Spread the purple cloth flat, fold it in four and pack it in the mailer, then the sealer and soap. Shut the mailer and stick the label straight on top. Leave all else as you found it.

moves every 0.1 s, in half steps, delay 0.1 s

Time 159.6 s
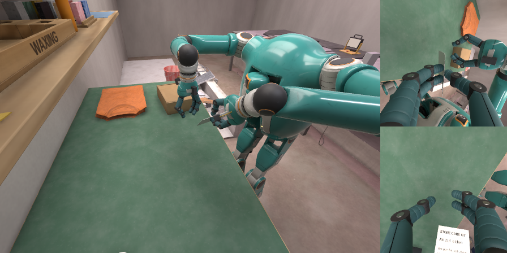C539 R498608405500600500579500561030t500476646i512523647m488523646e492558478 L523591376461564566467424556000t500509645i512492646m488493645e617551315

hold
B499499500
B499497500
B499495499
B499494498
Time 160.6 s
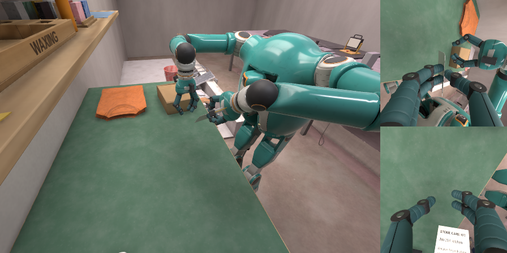C539 R496607411500600500579500561030t500476646i512523647m488523646e491558484 L521591382462564566468424556000t500509645i512492646m488493645e615551320

B498490497
B498490497
B499491498
B499492498
B498492498
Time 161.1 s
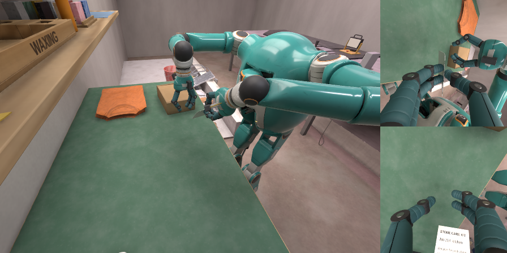C539 R493607418500600500580500560030t500476646i512523647m488523646e489558491 L518591388463565567468424556000t500509645i512492646m488493645e611551325

B498493498
B499495499
B500496499
hold
hold
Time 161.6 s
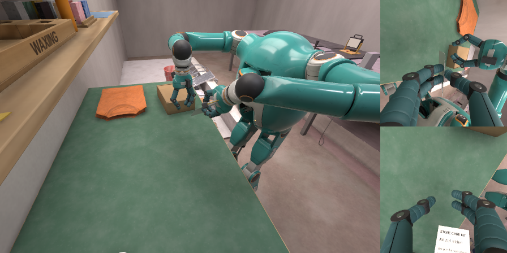C539 R492607421500600500580500560030t500476646i512523647m488523646e488558495 L517591391463564567469424556000t500509645i512492646m488493645e610551328

B499499500
B499498500
B499496499
B499494498
B499493498
